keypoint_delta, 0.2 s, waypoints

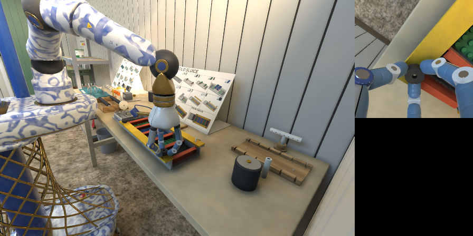R -30 284 424, 1 100 -1, 68 0 73, 20, tips 0 -17 146, 17 8 146, -15 9 146. Base. Camera 348, 2 38 93, 100 -4 0

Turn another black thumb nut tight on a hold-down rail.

R501499500503500520495500479t500510495i483494491m516491491 B500500500
